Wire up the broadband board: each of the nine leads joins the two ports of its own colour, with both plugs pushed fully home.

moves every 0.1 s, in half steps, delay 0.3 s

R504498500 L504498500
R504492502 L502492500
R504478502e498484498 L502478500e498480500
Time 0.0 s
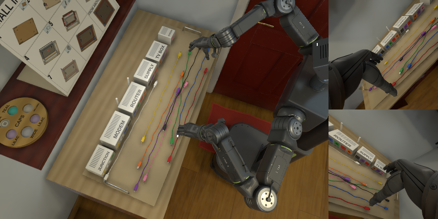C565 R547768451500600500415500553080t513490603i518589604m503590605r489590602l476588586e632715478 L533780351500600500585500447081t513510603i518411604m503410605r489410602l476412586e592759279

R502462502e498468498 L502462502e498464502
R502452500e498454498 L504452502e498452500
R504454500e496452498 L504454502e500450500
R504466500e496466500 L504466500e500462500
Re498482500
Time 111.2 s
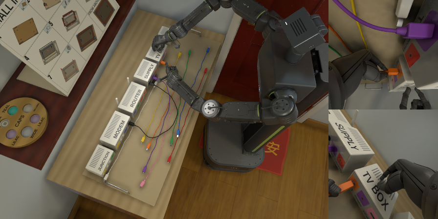C565 R495821496482598499402482498001t513529602i513551605m505537562r492533555l482533550e586749527 L510832478469503595467406492000t510467604i513454606m506463557r492466551l483466546e561784382

R500534504 L482498507m500500498r500500498l500500498
R498534504502500498500 L481498509
R498536504t496475503 L479498509t505485494m500499498r499499498l500499499
L477498509
Rt496474503
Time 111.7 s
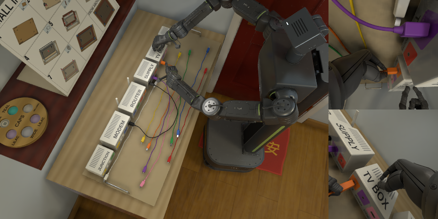C565 R496821496482598499402482498000t512532603i513551605m505537562r492533555l482533550e586749527 L510832478470503595467406492000t510465603i513452606m506463554r492466549l482466544e561783383

L484500507
R496532504t497473502 L492502504
Rt497472502 L496502502
L496502502
Rt497473503
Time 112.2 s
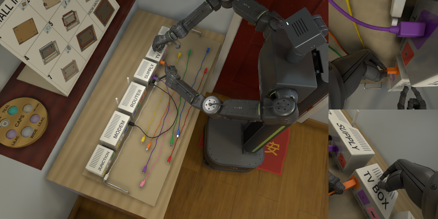C565 R496821496482598499402482498000t512532603i513551605m505537562r492533555l482533550e586749527 L509832479470503595467406492000t510464603i513451606m506462553r491465548l482465543e561782385

hold
hold
R502508504
R502486502
R502464500500500500500 L494500500
R504450500500500502500e509472510
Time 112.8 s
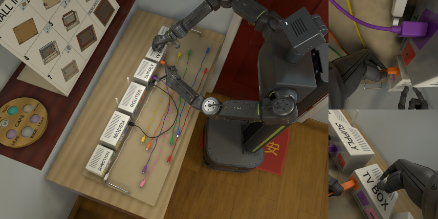C565 R495821496482598499402482498001t513530603i513551605m505537562r492533555l482533550e586749527 L509832479469503595467406492000t510465603i513452606m506462553r491465548l482465543e561783383

R504454498t500502500e506472508
R502472496t502518499
Rt503520498
Rt502515498
hold
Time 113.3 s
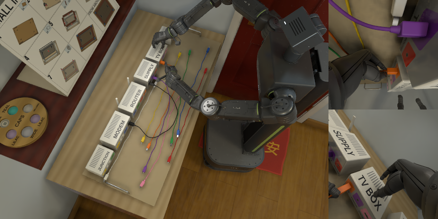C565 R496814497482598499402482498018t511513606i513551605m505537562r492533555l482533550e588744529 L509832479470503595467406492000t509465603i513452606m506462553r491465548l482465543e561783382

hold
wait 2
R500500496
hold
hold
R500500498
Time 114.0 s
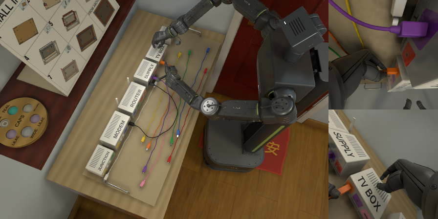C565 R495814496482598499402482498003t513528604i513551605m505537562r492533555l482533550e587744528 L509832479470503595467406492000t509465603i513452606m506462553r491465548l482465543e561783382

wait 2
B500502499
B500506497
B499511495
B499518492
R502498494 B499524489
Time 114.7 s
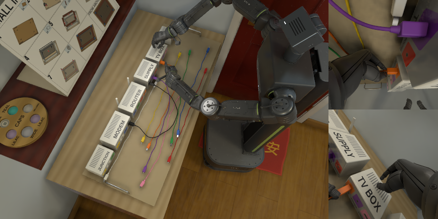C565 R495814496482598499402482498003t513528604i513551605m505537562r492533555l482533550e588744527 L509832479470503595467406492000t509465603i513452606m506462553r491465548l482465543e560783382

B499530486
Lt503489495i503515493r500499499l500500499 B499535484
Lt504488495i503515493 B499541481
B500498501
Lr500499500
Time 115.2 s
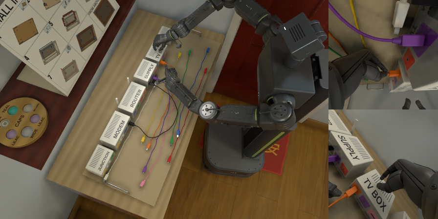C565 R497814490482598500402482502003t513528604i513551605m505537562r492533555l482533550e592744516 L510832472473503596467406493000t510463602i514458604m506462553r491465548l482465543e558783371

hold
hold
hold
Lt505488495i503513494
Lt505489495
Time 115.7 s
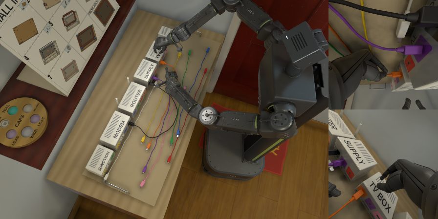C565 R498815493482598498402482503003t513528604i513551605m505537562r492533555l482533550e592744517 L511833475474504596467406495000t509463602i514459604m506462553r492464547l482465542e558783373

hold
R505502514 L507500512i504513493
Lt504490494i503512493
R502498496 L502498496i503512494
Lt504490494i503511494
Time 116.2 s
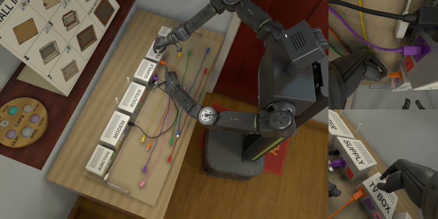C565 R498814488482598500402482503003t513528604i513551605m505537562r492533555l482533550e592744517 L510832471474502596467406493000t509463602i514459604m506462553r492464547l482465542e558783372

Lt504491495i504509495
Lt504492496
hold
Lt502497498i498502499
Lt501504502i498496503m500500499r500499499l500499499
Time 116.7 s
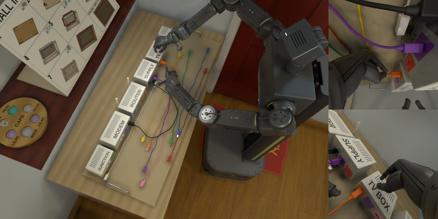C565 R498814488482598500402482503003t513528604i513551605m505537562r492533555l482533550e592744517 L510832471474502596467406493000t510461599i518461603m506462553r492464547l482465542e558783372

Lt501518505i496484506m500501503r500501502l500501502
Lt501514505i497490505m499502510r500502509l501502508
R502498498 Lt501511504i498494503
Lt500505502i499502500r500501506
Lt500502501i499503499
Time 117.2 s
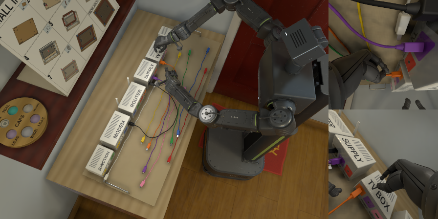C565 R498814489482598500402482503003t513528604i513551605m505537562r492533555l482533550e592744517 L510832471474503596467406494000t510466601i517455605m506463554r492465548l482466543e558783372

Lt501499500i499503499
R502498498496500500500t500494500i499506500 L504484496t501500501i498493500
R502498498490500499500 L504460496i498493500
R502498500484498497500 L502448498498504504500t501500501
R502498500478498497500 L502454498493510514500
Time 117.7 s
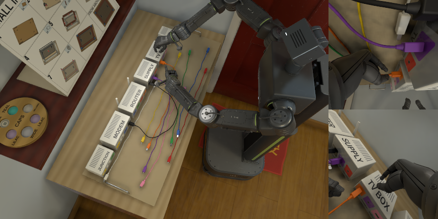C565 R498814489482598500402482503003t513528604i513551605m505537562r492533555l482533550e592744517 L510832471474503596467406494001t511473603i515455606m505464562r492466556l482467550e558782372

R502498500474498496500 L500468498485516523500
R502498498472498496500 L500478498482520531500t500499500
R502496496476500497500 L500482498478524533500
L500484496478526535500
L500484496478526535500
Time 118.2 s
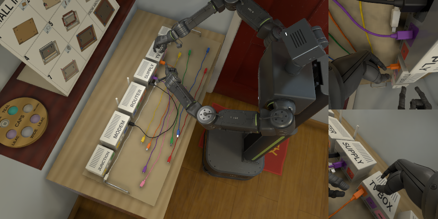C565 R498814489485598486401485504012t513522604i513556605m505537562r492533555l482533550e592742517 L510825471479506598475403500004t512473605i513449606m505464562r492466556l482467550e554776369

R504498498498500500500 L500486496478526537500
L500486494476526537500
L498484492476524537500
L495484490476524535500e496482508
L493482486478524535500e498490502
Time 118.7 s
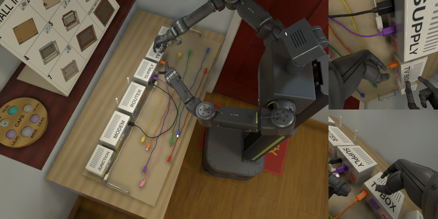C565 R498814488485596477401486505012t513522604i513556605m505537562r492533555l482533550e592742517 L510822471494518598502402518004t512473605i513449606m505464562r492466556l482467550e551770371

R503498490496500500500e500510500 L493482482478526535500e496490498
R507500482486498499500e502516502 L491480479478526537500e496490492
R512502469478498497500 L489478477478526537500e494488492
R516502459472498496500 L488476475478524537500
R519502447472498496500 L486474469478524535500
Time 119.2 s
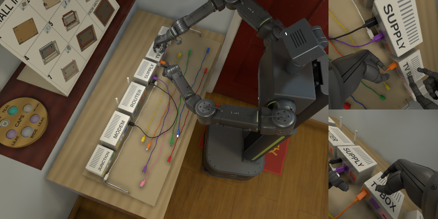C565 R498814488485596476401486506012t513522604i513556605m505537562r492533555l482533550e592743517 L509820469505534594531410531004t512473605i513449606m505464562r492466556l482467550e550766370

R522502437472498496500 L486474465478524535500
R526502426472498496500 L484472461478526537500
R527502420474498496500 L482472459476526537500
R527502418476498497500 L479470455476526537500
R527504416478500497500e494522494 L477470453478526535500
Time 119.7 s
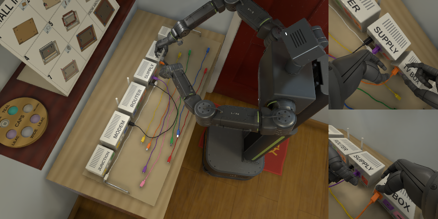C565 R501815478489590458401491506012t513522604i513556605m505537562r492533555l482533550e593746518 L505816463510550586559427535004t512473605i513449606m505464562r492466556l482467550e548761366

R529506416478500497500 L477470447478524535500
R529508416480500497500 L475470445478524535500
R531508416482498497500 L475470441476526537500
R529508416482498497500 L472474438476526535500e494466458
R529508416482498499500 L470474434478526535500e494464458
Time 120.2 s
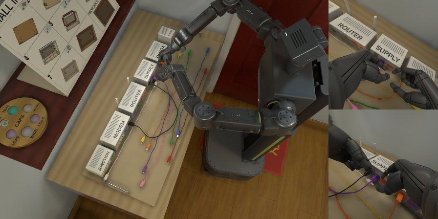C565 R506816461491582443400494507012t513522604i513556605m505537562r492533555l482533550e593751517 L500810453510566574582452532004t512473605i513449606m505464562r492466556l482467550e545754359

R527510416484500499500 L468476432478526535500e497468452
R527510418484500499500 L468478428478526537500e497472454
R527512418486500499500 L465482424478524537500e501476450
R527512418486498499500 L463484420478524537500
R527512418486498499500 L461486416478524535500
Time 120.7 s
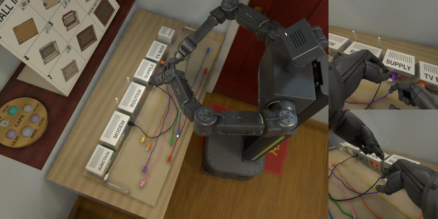C565 R511818444493574433400497507012t513522604i513556605m505537562r492533555l482533550e594762515 L493806440503579561596480521004t512473605i513449606m505464562r492466556l482467550e544747349

R527512418486498499500 L459486414476526535500
R527512420486500499500 L459490410476526535500e509486443
R526512424488500499500 L461492412480522533500e511490443
R524510428490500499500 L463494418484518527500e511496449
R520510439 L468496428489512519500e510496459
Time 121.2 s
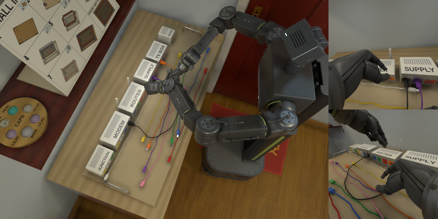C565 R517820427495567426400499506012t513522604i513556605m505537562r492533555l482533550e593775510 L485803423491587548600508504004t512473605i513449606m505464562r492466556l482467550e545743337

R519510447 L472498438
R515506455498500500500 L479498453
R514504463
R510504473 L497498488
hold
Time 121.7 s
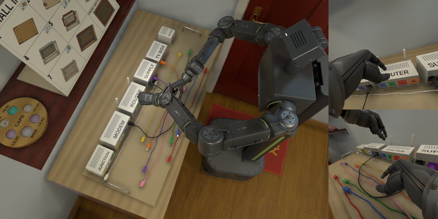C565 R521822414495563423400500506012t513522604i513556605m505537562r492533555l482533550e593784503 L477802407482589541597523492004t512473605i513449606m505464562r492466556l482467550e547742328

L502498500
hold
hold
hold
hold
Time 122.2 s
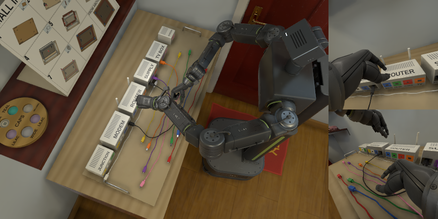C565 R522823409495563422400500506012t513522604i513556605m505537562r492533555l482533550e593786501 L476802405482589541597524492004t512473605i513449606m505464562r492466556l482467550e547742327

R504498502 L504496498
L506496498
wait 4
B500503499
B500508496
B499515493
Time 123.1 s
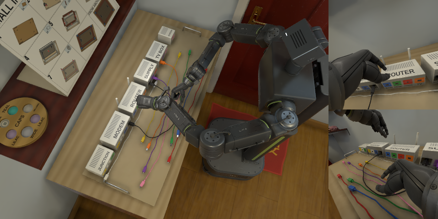C565 R522823410495563422400500506012t513522604i513556605m505537562r492533555l482533550e593786502 L476802405482589541597524492004t512473605i513449606m505464562r492466556l482467550e547741327

B499521490
B499527488
B499533485
B499538482
B499543479
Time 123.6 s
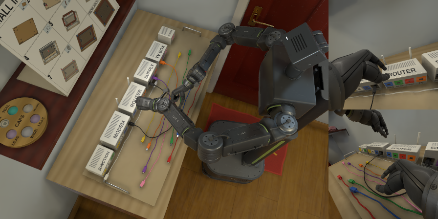C565 R522823405493563422400500509012t513522604i513556605m505537562r492533555l482533550e595786494 L475802401483589541597524489004t512473605i513449606m505464562r492466556l482467550e544741321

B499548477
B498553475
R502498496 B498556474
B499560472
B499563470
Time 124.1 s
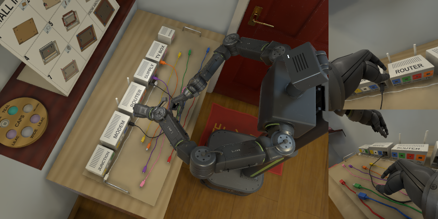C565 R519823390487563423401500517012t513522604i513556605m505537562r492533555l482533550e600786473 L472802391486590542595524481004t512473605i513449606m505464562r492466556l482467550e535741305

B498566468
B498568468
B499569467
B499570467
B499571467
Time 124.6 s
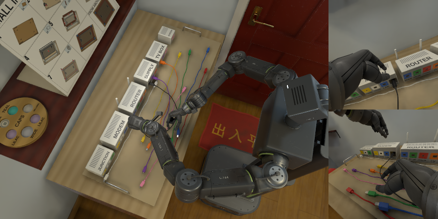C565 R513823370478563425404500528012t513522604i513556605m505537562r492533555l482533550e603786443 L467802376491590544593523470004t512473605i513449606m505464562r492466556l482467550e519741284

B499571467
B499570467
B498568467
B498566468
B499564470
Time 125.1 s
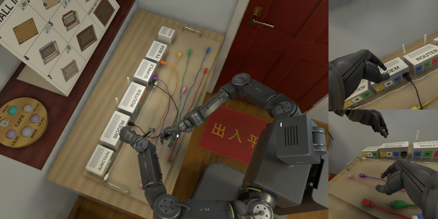C565 R504823349469563429409500540012t513522604i513556605m505537562r492533555l482533550e603786410 L459802360497589545588524459004t512473605i513449606m505464562r492466556l482467550e499741263

B499562471
B499558472
B499554474
B498550477
B498545479
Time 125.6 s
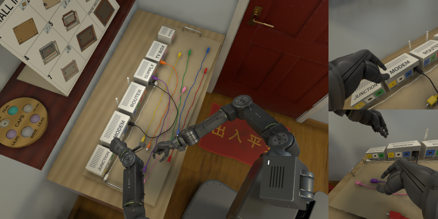C565 R493823331461563433414500551012t513522604i513556605m505537562r492533555l482533550e599786381 L450802348502589545583523449004t512473605i513449606m505464562r492466556l482467550e478741246

B499539481
B499534483
B499529486
B499523489
B499517492
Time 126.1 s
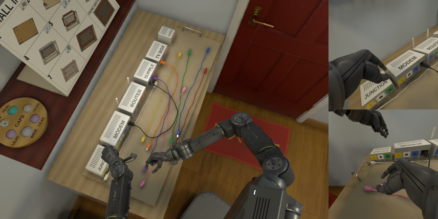C565 R485823319455563436418500557012t513522604i513556605m505537562r492533555l482533550e594786361 L443802340506589544578524443004t512473605i513449606m505464562r492466556l482467550e464741236

B500511495
hold
hold
hold
hold
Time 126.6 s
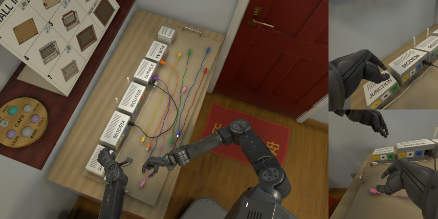C565 R482823316454563438420500560012t513522604i513556605m505537562r492533555l482533550e592786354 L441802337507589544577524441004t512473605i513449606m505464562r492466556l482467550e458741233

hold
hold
hold
hold
hold
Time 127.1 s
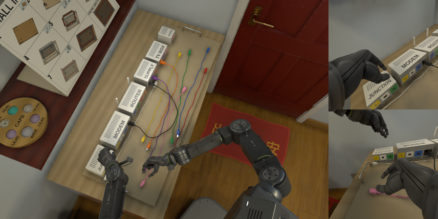C565 R482823316454563438420500560012t513522604i513556605m505537562r492533555l482533550e592786354 L441802337507589544577524441004t512473605i513449606m505464562r492466556l482467550e458741233

R495522486500498500500
R486548473500496500500
R480570461500496500500
R478576459500496500500
R480568463
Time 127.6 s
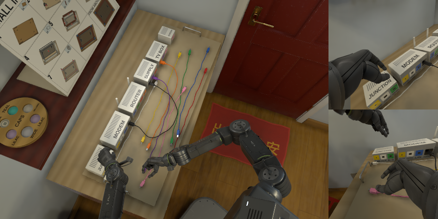C565 R482826315454563437419500559012t513522604i513556605m505537562r492533555l482533550e591788353 L441802337507589544577524441004t512473605i513449606m505464562r492466556l482467550e458741233

R484554473
R491532483
hold
hold
Rt500503500i500498500
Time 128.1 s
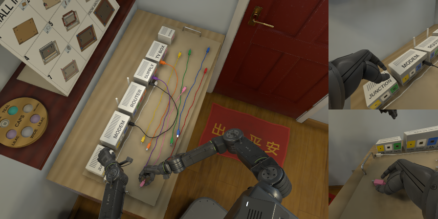C565 R477839308456563436418500557012t513522604i513556605m505537562r492533555l482533550e586796345 L441802337507589544577524441004t512473605i513449606m505464562r492466556l482467550e458741233

Rt500506500i500496500
Ri500496500
Rt500505500i500496500
Rt500504500i501496500
Rt500500499i501495500
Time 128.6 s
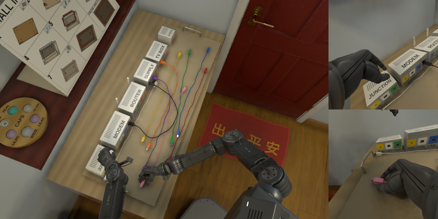C565 R477840308455563437418500557006t513526605i513553605m505537562r492533555l482533550e586796345 L441802337507589544577524441004t512473605i513449606m505464562r492466556l482467550e458741233

Rt500504499i500496499
Rt501510497i501491497m500500498r500501498l500500499
Rt501514496i502488496m500500497r500500497l501500498
Ri502488496
Rt501513496m500500497r500500498l501500498
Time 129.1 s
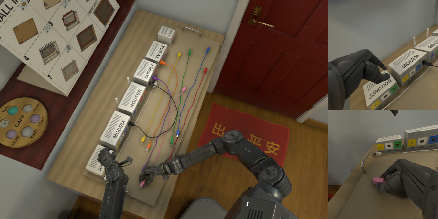C565 R477840308455563437418500557003t513528604i513551605m505537562r492534555l482533550e586796345 L441802337507589544577524441004t512473605i513449606m505464562r492466556l482467550e458741233

Rr500500498l500500498
R504498500m500500497r500500498l500500498
R508486506
R513472513m500500497r500500498l500500498
R515462517494502500500t501509497i501492497r500500498
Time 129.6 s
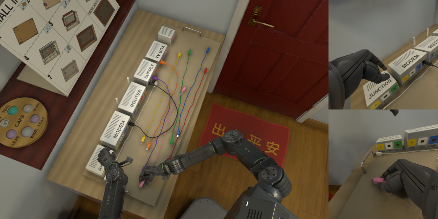C565 R477840308456563437418500557002t513529604i513550605m505537558r492534551l483533547e586796345 L441802337507589544577524441004t512473605i513449606m505464562r492466556l482467550e458741233

R515460515490506499500t501506498i501495498m500500498r500501498
R513466513480512495500l500501499e513486515
R508470508473518492500m500500501r499502500l500501500e510494507
R506474506467522492500e510500501
R506474504465524490500e510506497
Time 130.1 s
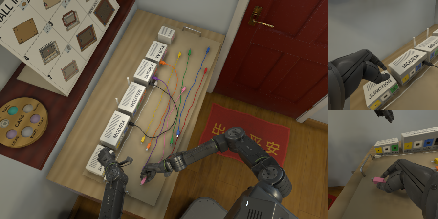C565 R479833311454560435420504560003t513529604i513551605m505537554r492534549l482533544e589793348 L441802337507589544577524441004t512473605i513449606m505464562r492466556l482467550e458741233

R506478502467522492500
R504480502474518494500
R502486500482512495500
hold
hold
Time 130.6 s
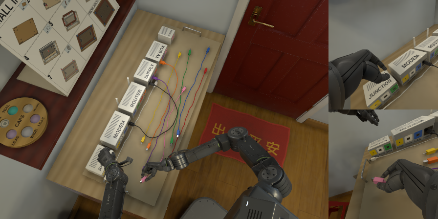C565 R480828312447548430431523568003t513529604i513551605m505537555r491535549l482534545e591794348 L441802337507589544577524441004t512473605i513449606m505464562r492466556l482467550e458741233

R502498498
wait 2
R513486509t501507498i501493498
R523472521
R538454536496502500500
R549440545492506498500
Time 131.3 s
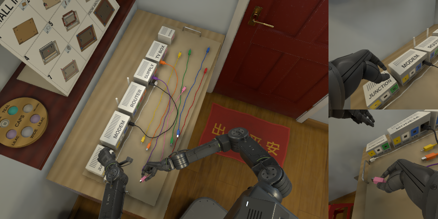C565 R480827312446546429433527569003t513529604i513551605m505537555r491535549l482534545e592794348 L441802337507589544577524441004t512473605i513449606m505464562r492466556l482467550e458741233

R555432553488510499500m500500499
R559426557484512499500t500509498i501491498r500500499
R562424558482514497500t501511497i502490497m500500498l500501499
R562422558482514497500t501512496i502488496r500501498e568436534
R564422558482514497500t501513495i502486495m500501499l500501499e568430530
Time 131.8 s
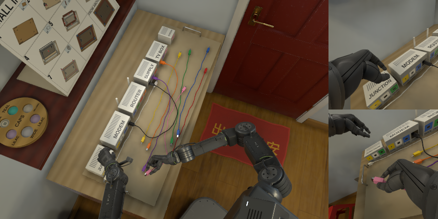C565 R488816320443543430436531570002t513529604i513551605m505537555r491535549l482534545e603787355 L441802337507589544577524440004t512473605i513449606m505464562r492466556l482467550e458741233

R562422558480516497500t502515495i502485495m500501499l500500499
R561422556480516497500i502485494
R561422556480516497500
R561420556480516497500
R561420556480516497500
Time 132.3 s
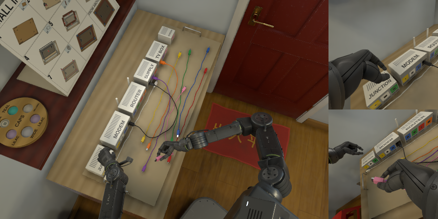C565 R501800333436535431445542572002t513530604i514551606m505538553r491536547l482535543e618773360 L441802337507589544577524440004t512473605i513449606m505464562r492466556l482467550e458741233

R559422553480514497500
R555426551482514499500
R547438541484512499500
R536450532486510499500
R523468519t501511497i502490497
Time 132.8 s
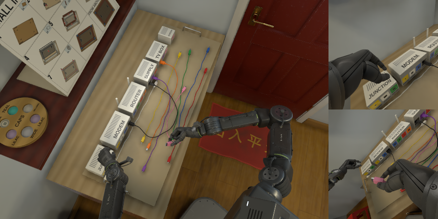C565 R513784345429526435454553571002t513529604i513550605m506538553r491536547l481535543e632759360 L441802337507589544577524440004t512473605i513449606m505464562r492466556l482467550e458741233

Rt501507498i501494498
Rm500500501
Ri501493498m500499501r500500501l501500501
hold
hold
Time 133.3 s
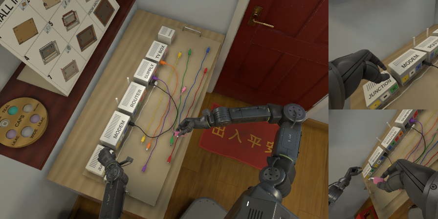C565 R519776351426522437458559569003t513529605i513551605m506538553r491536547l481535543e637754359 L441802337507589544577524440004t512473605i513449606m505464562r492466556l482467550e458741233

B500498501
B502494502
B504487504
B505480507
B506473510
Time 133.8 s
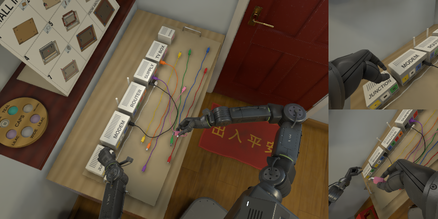C565 R519776351426522437458559569002t513529605i513552606m506537554r491536548l482535544e637754360 L441802337507589544577524441004t512473605i513449606m505464562r492466556l482467550e459741234

B508466511
B511461513
B512456515
R500500502 B513451517
B514446519
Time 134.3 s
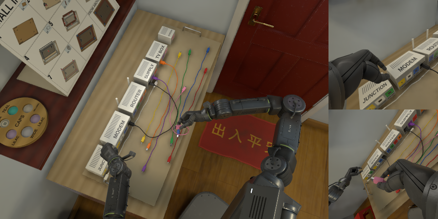C565 R522776362428522434456559568002t513529605i513552606m506537554r491536548l482535544e640754377 L445802346505589545579524443004t512473605i513449606m505464562r492466556l482467550e466741244

B515442520
B516439521
B517437521
B518436522
B518435523
